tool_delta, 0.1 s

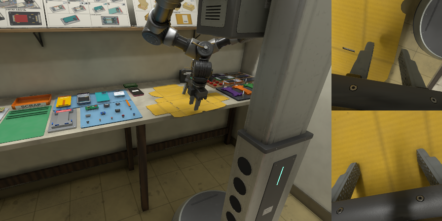R 145 445 1137, -30 94 -15, -46 0 89, 90. L 148 412 911, -7 96 26, 40 27 -88, 40. Base. Camera 463, 0 44 90, 100 -1 0

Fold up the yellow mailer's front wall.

R499493504499500502501 L506501503501499500500 B500500500
